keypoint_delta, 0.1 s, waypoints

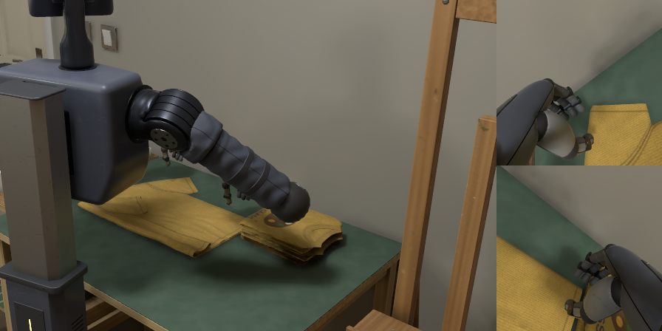R -16 774 1650, 0 100 -1, 64 0 77, 35, tips 15 22 125, 21 72 125, 4 72 125, -12 73 122, -28 74 109. L -219 768 1910, 3 100 3, -64 5 -77, 35, tips 15 -22 124, 21 -72 125, 4 -72 125, -12 -72 122, -28 -75 110. Base. Camera 858, 1 38 93, 100 -3 0

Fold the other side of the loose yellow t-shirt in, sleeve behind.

R505515505497500496503500504t500500500i500499500m500501500l500500500 L510515510497500496503500504t500500500i500500500m500500500r500500500l500500500 B500500501
